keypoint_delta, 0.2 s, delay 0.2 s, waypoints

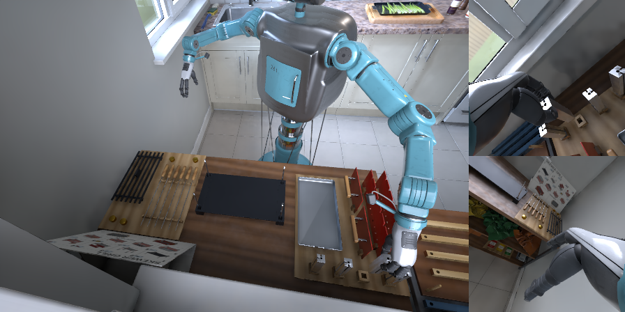R -288 704 1084, 0 100 0, -41 0 -91, 96, tips 15 -12 123, 21 106 124, 4 106 125. L 370 711 194, 0 100 0, 17 0 99, 19, tips 15 -29 124, 24 -63 125, 7 -63 125. Base. Camera 921, -6 76 64, 100 8 0

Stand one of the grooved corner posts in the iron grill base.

R499500500t500500500i500500500 L490450500498501486502501515t501483495i499509497m499508496 B500500500
